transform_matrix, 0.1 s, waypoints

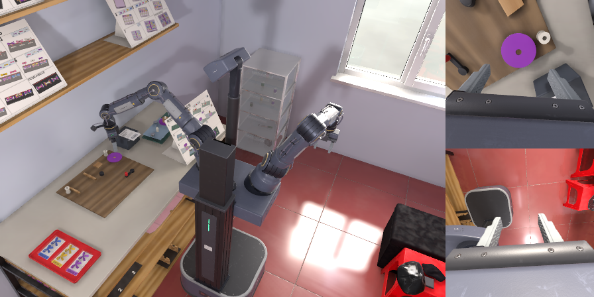R 295 -365 306, 0 0 -100, -1 -100 0, 62. L -36 735 115, 1 0 -100, 61 79 0, 100. Base. Camera -1192 -511 1441, 69 33 -64, 46 -89 4
right matrix: 1.000 -0.005 0.002 0.295 -0.005 -1.000 0.000 -0.365 0.002 0.000 -1.000 0.306; gripper: 0.062
left matrix: -0.789 0.614 0.008 -0.036 0.614 0.789 -0.002 0.735 -0.007 0.003 -1.000 0.115; gripper: 0.100
base: 0.000 0.000 0.000

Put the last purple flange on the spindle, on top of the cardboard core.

right matrix: 1.000 0.001 -0.002 0.296 0.001 -1.000 0.000 -0.365 -0.002 0.000 -1.000 0.306
left matrix: -0.790 0.613 0.005 -0.046 0.613 0.790 0.001 0.737 -0.003 0.004 -1.000 0.063
base: 0.000 0.000 -0.001
